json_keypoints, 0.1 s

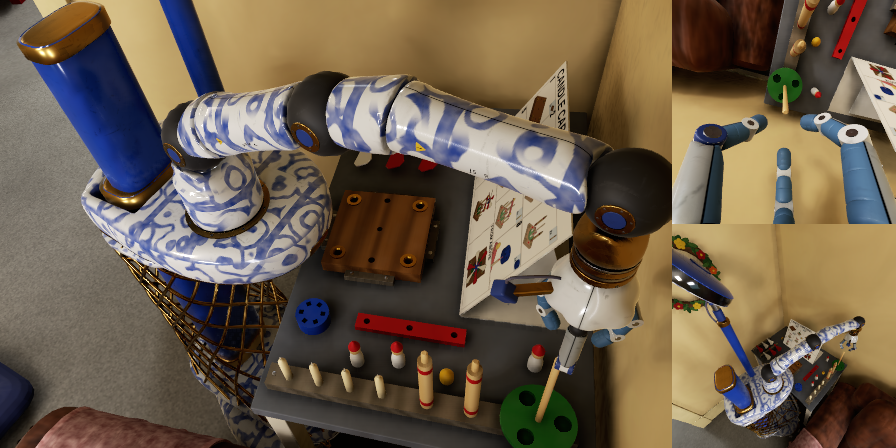R 681 -58 1077, -1 -1 -100, -3 100 -1, 44, tips 0 -30 147, 26 15 147, -26 15 146. Base. Camera 685 -429 1694, -43 49 -75, 84 52 -14
{"arm": {"points": [681.5, -57.3, 1197.4, 681.6, -89.9, 1077.5, 679.6, -25.9, 1077.2], "thumb": [0.0, -30.1, 146.7], "index": [25.9, 14.9, 146.7], "middle": [-26.0, 14.9, 146.1]}, "base": [0.0, 0.0, 0.000]}

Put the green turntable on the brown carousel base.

{"arm": {"points": [680.8, -57.8, 1183.1, 681.0, -90.8, 1063.3, 679.0, -26.1, 1062.9], "thumb": [0.0, -30.5, 147.3], "index": [26.2, 14.5, 146.3], "middle": [-26.3, 15.2, 146.2]}, "base": [0.1, 0.0, 0.000]}
